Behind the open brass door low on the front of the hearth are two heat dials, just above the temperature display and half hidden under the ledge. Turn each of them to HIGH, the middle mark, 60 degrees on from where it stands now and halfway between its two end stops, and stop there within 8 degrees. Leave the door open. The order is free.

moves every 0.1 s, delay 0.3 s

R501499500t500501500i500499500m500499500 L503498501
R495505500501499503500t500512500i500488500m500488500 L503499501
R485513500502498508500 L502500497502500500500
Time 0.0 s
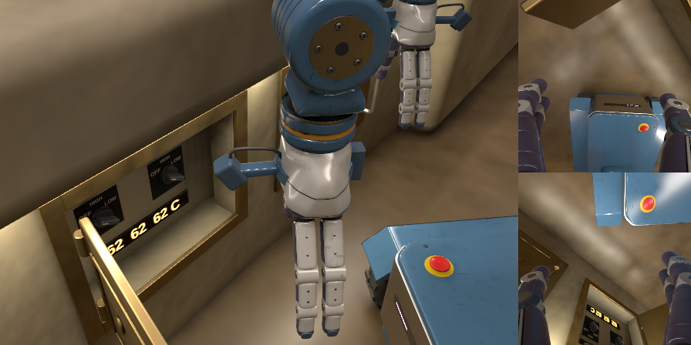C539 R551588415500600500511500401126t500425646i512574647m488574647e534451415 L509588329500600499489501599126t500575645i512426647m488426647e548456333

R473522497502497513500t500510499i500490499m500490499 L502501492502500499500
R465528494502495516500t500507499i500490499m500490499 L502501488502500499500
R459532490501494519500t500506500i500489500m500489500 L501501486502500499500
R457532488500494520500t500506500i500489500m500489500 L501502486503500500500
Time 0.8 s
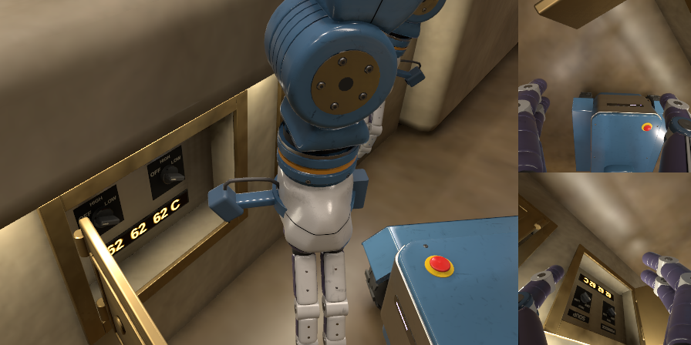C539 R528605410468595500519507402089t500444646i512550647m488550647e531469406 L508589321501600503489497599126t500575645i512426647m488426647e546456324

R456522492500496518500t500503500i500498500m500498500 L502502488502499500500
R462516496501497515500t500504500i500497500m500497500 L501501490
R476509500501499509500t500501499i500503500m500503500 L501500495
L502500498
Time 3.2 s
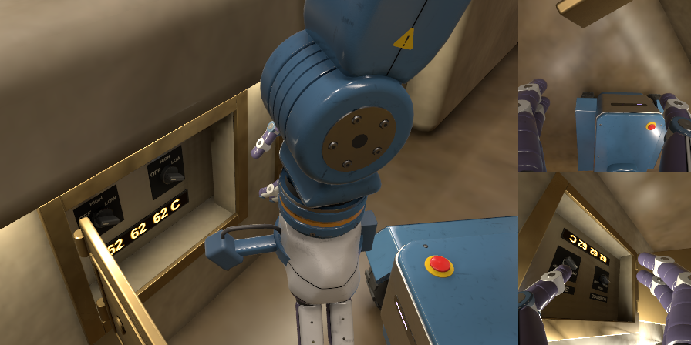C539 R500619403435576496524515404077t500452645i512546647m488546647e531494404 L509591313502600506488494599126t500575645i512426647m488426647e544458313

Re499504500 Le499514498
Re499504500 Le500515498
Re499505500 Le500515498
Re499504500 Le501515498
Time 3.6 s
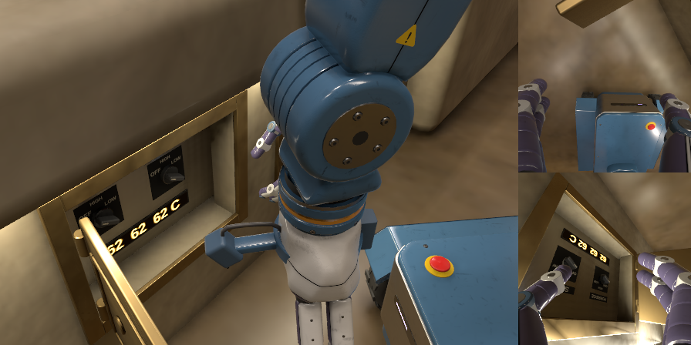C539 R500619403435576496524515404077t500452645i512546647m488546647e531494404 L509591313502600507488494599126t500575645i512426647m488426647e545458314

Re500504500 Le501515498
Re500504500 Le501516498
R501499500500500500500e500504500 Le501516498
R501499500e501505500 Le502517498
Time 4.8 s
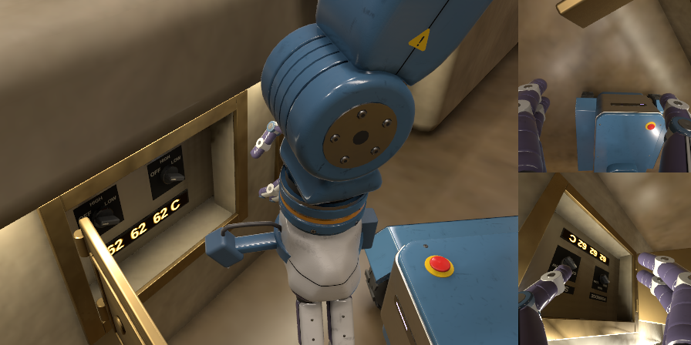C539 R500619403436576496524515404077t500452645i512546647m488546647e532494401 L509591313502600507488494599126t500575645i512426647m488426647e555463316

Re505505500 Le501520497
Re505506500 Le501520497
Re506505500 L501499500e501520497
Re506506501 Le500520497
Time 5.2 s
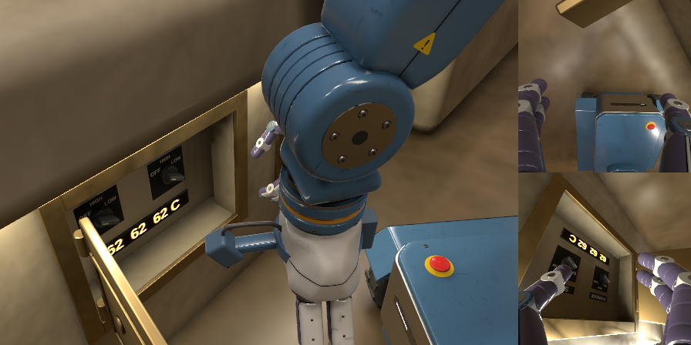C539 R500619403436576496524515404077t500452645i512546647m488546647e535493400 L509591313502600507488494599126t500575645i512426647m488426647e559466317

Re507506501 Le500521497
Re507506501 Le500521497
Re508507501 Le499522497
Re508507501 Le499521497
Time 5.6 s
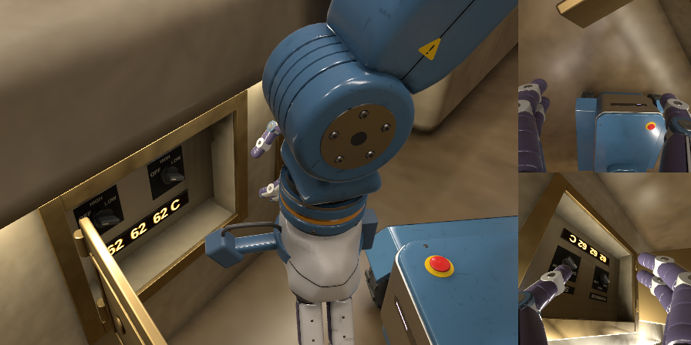C539 R500619403436576496524515404077t500452645i512546647m488546647e539493398 L509591313502600507488494599126t500575645i512426647m488426647e564470318

Re509507501 Le499521497
Re509508501 L501500501e499522497
Re512508502 Le500524497
Re503508503 Le494517496
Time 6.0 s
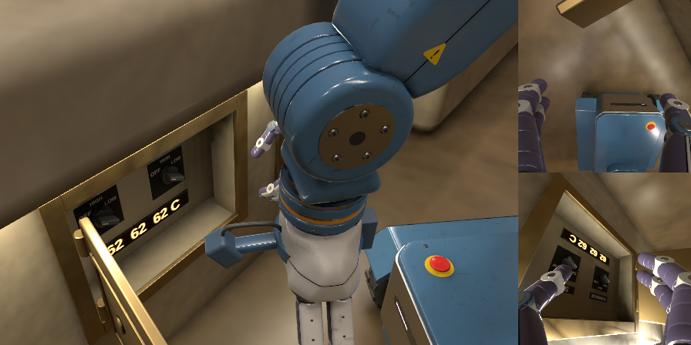C539 R500619403436576496524515404077t500452645i512546647m488546647e544493397 L509591313502600507488494599126t500575645i512426647m488426647e568475318

R501500500e505508503 Le496519496
Re510510503 Le498523496
Re510509502 Le498522496
Re507509502 Le496520496
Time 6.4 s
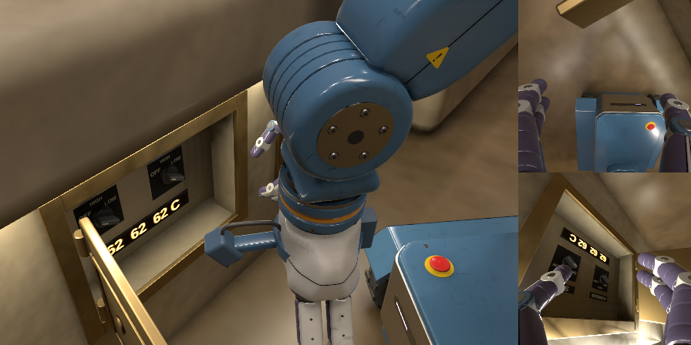C539 R500619403436576496524515404077t500452645i512546647m488546647e548494396 L509591313502600507488494599126t500575645i512426647m488426647e572478319

Re504508503 Le494518496
Re502509503 Le492516496
Re500508503 L501500500e491515496
Re498508503 Le491514496
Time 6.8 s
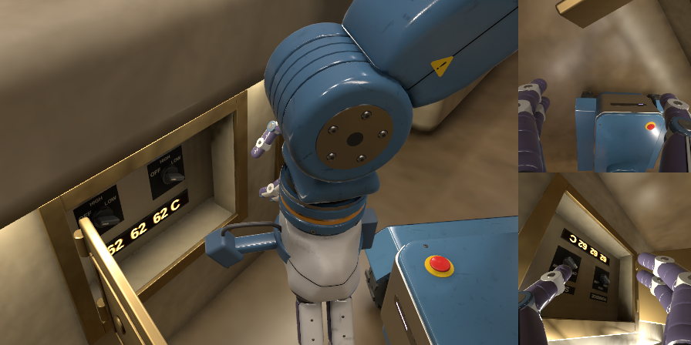C539 R500619403436576496524515404077t500452645i512546647m488546647e555495396 L509591313502600507488493599126t500575645i512426647m488426647e576484319

R501500499
Re496508503 Le489512497
hold
L502500501
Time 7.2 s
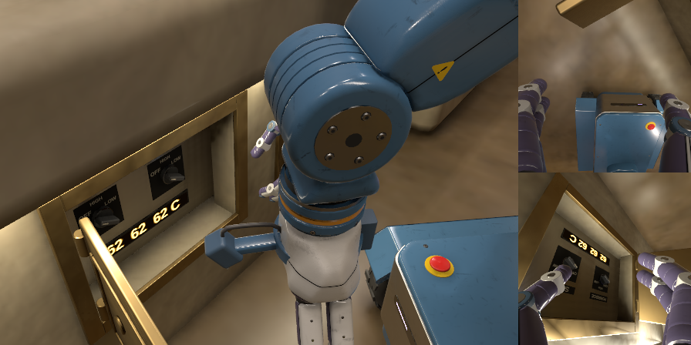C539 R500619403435576496524515404077t500452645i512546647m488546647e559496396 L509591313502600507488494599126t500575645i512426647m488426647e577487318

hold
hold
R490507499503499503500t500504500i500496500m500496500
R478515498506497507500t500512500i500488500m500488500
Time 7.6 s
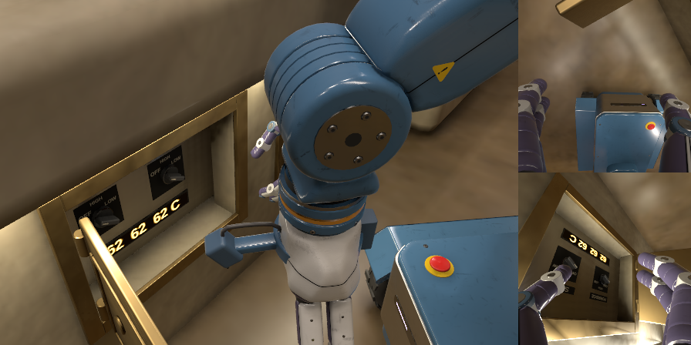C539 R500619403436576496524515404077t500452645i512546647m488546647e560496395 L509591313502600507488494599126t500575645i512426647m488426647e578488318

R468522497509497510500t500512500i500488500m500488500
R464524497511497513500t500512500i500488500m500488500
R464523498513498514500t500511500i500488500m500488500
R467521500514500514500t500511500i500488500m500488500
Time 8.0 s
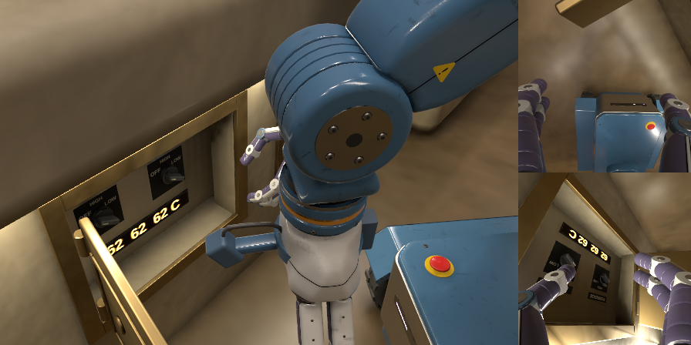C539 R494623403431573498525521406063t500459645i512540647m488540647e556500394 L509591314502600507488493599126t500575645i512426647m488426647e578488319

R471517502515502514500t500502500i500499500m500499500
R475515502515502514500t500509498i500493498m500493498
R479512503515504513500t500505500i500495500m500495500
R483509504515505512500i500495500m500495500
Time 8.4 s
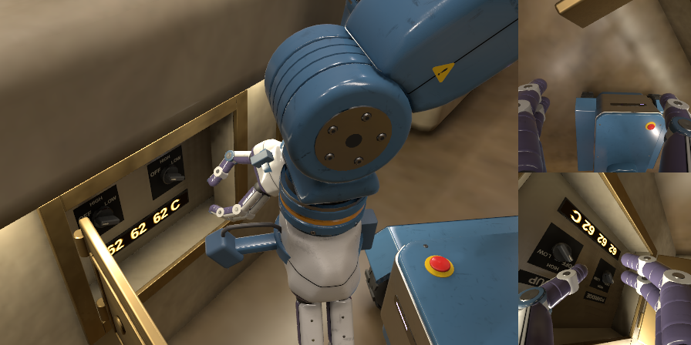C539 R480632402420560507522539411039t500471645i512527647m488527647e545517391 L509591314502600507488494599126t500575645i512426647m488426647e578488319

R486507505516506511500t500504499i500497499m500497499
R489505506516507511500t500518494i500487496m500487496
R493504506515509510500t500505499i500496499m500496499
R495502507515510509500t500508497i500492498m500492498
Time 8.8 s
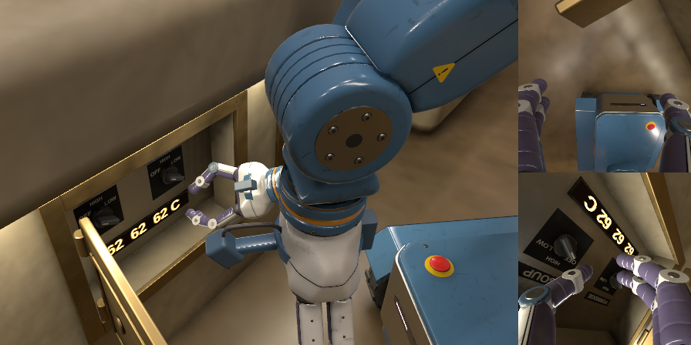C539 R470637404411540523507562422027t500478645i512522646m488522646e539532387 L509591314502600507488493599126t500575645i512426647m488426647e578488319

R498500507514511508500t500490504i500507503m500507503
R500499508514511507500
R502498509513512506500t500491503
R501497511513513505500
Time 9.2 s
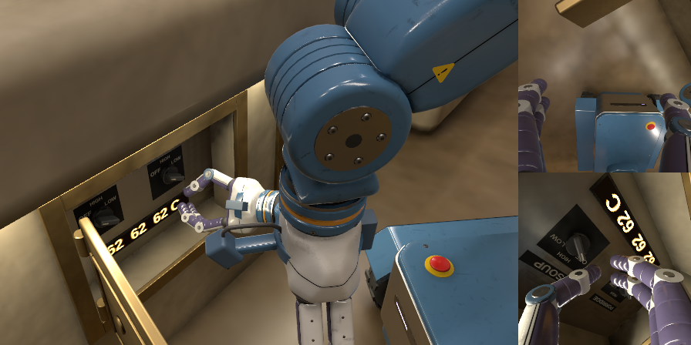C539 R466638407411520541489577437008t500488642i512514644m488514644e537545385 L509591314502600507488493599126t500575645i512426647m488426647e578488319

R496496513510511504500i500501500m500501500
R491496515507508503500t500505500i500494500m500494500
R489497515503505502500t500505500i500494500m500494500
R489498512t500505500i500494500m500494500
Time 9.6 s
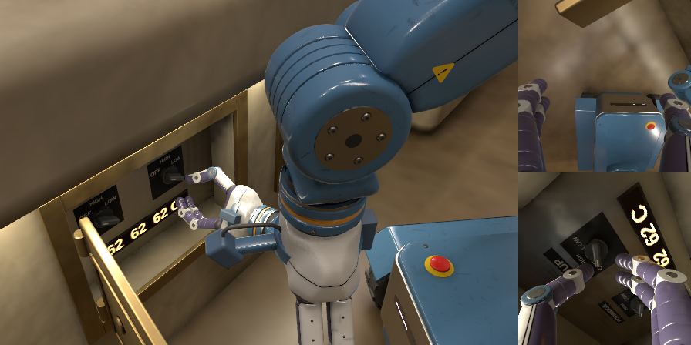C539 R466638412419504558473585456025t500478645i512521647m488521647e536555385 L509591314502600507488493599126t500575645i512426647m488426647e578488319

R491498508t500505500i500494500m500494500
R494499505500499500500t500505500i500494500m500494500
R498499503t500505500i500494500m500494500
Rt500503500i500494500m500494500
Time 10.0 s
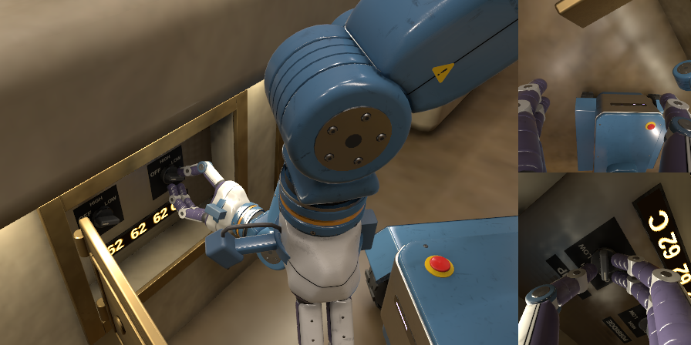C539 R461637417423500563468587461014t500483645i512515647m488515647e535559389 L509591314502600507488493599126t500575645i512426647m488426647e578488319

Rt500506498i500495498m500495498
Rt500518491i500485493m500485493
Rt500529482i500477487m500477487
Rt500532479i500474485m500474485
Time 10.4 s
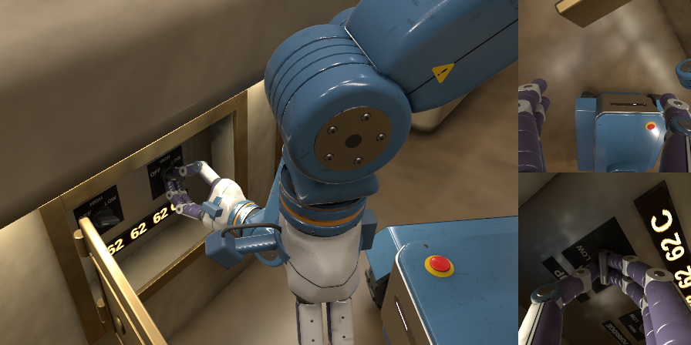C539 R460637418422500563469587461007t500487646i512511648m488511648e534560391 L509591314502600507488493599126t500575645i512426647m488426647e578488319

hold
hold
hold
hold
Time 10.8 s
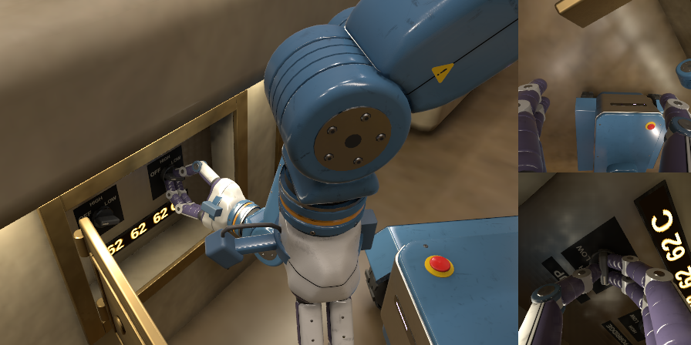C539 R460637418422500563469587461003t500489645i512509647m488509647e534560391 L509591314502600507488494599126t500575645i512426647m488426647e578488319

R502498499
hold
hold
R502498499494500505500
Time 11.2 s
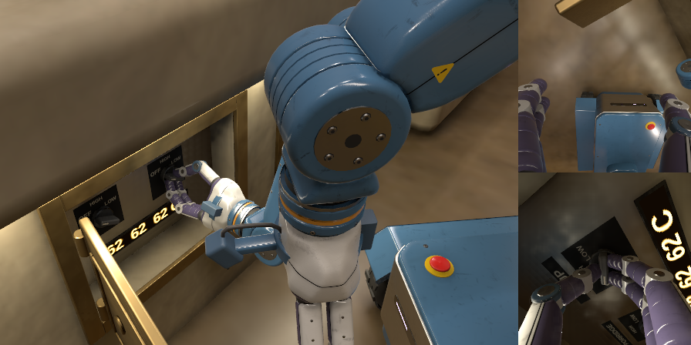C539 R460637418422500562469587461003t500489645i512509647m488509647e534560391 L509591314502600507488494599126t500575645i512426647m488426647e578488319

R502498499487500511500
R502498499480500517500
R502498499475500522500
R502498499472500524500
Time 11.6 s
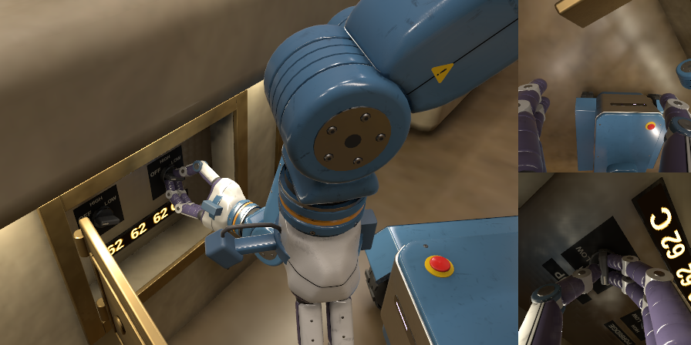C539 R460637418422501562465583456003t500489645i512509647m488509647e534559391 L509591314502600507488494599126t500575645i512426647m488426647e578488319

R502498499472500524500
R502497499472500523500
R502497499473500523500
R502497499477500520500
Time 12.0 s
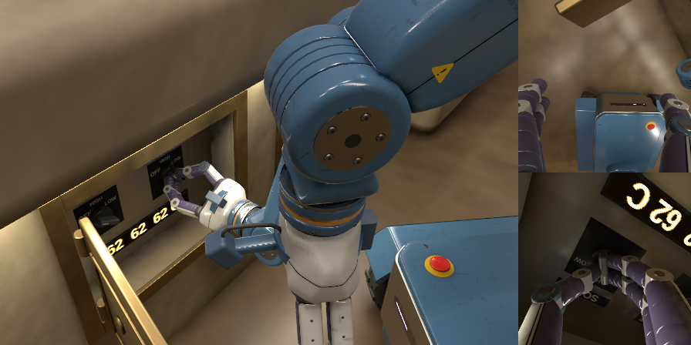C539 R460637418422500562448555435003t500489645i512509646m488509647e534559391 L509591314502600507488494599126t500575645i512426647m488426647e578488319

R501498499482500515500
R501498499490500509500
hold
hold
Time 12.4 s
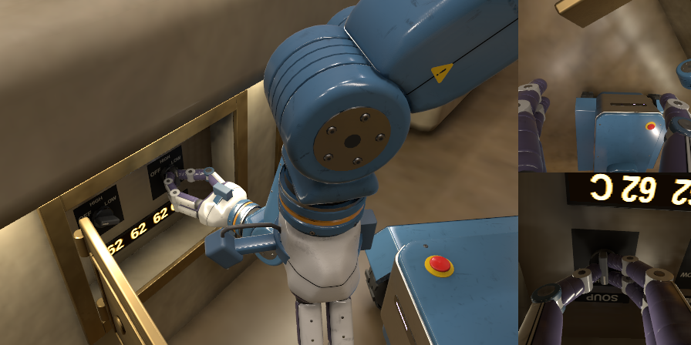C539 R460637418422500562438510422003t500489645i512509646m488509647e534559391 L509591314502600507488494599126t500575645i512426647m488426647e578488319

R502497498t500524487i500480490m500480490
Rt500509496i500493497m500493497
R503498498t500499500i500501500m500501500
R503498497
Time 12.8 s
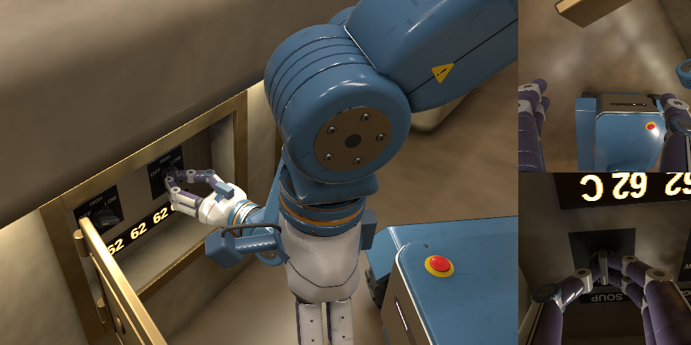C539 R460637418422500562438499422003t500489645i512509646m488509646e534560391 L509591314502600507488494599126t500575645i512426647m488426647e578488319

R505498496t500498500i500502500m500502500
R507498495t500497500i500504500m500504500
R510498490502499498500t500489500i500512500m500512500
R511498484504497495500
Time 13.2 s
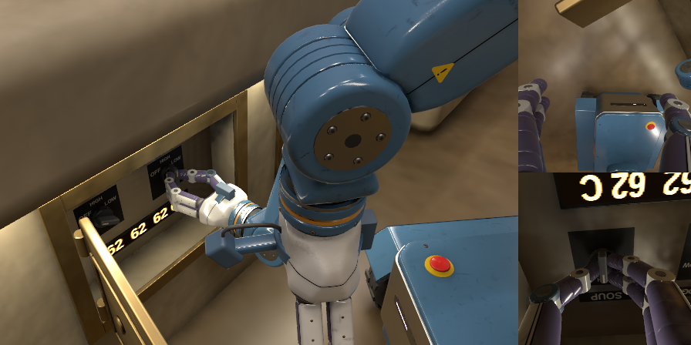C539 R460636418422500562438499422008t500486646i512511647m488511647e534559391 L509591314502600507488494599126t500575645i512426647m488426647e578488319

R505498478508495492500t500494500
R497498476511493490500i500504500
R492498476513492489500
R489497476513491489500
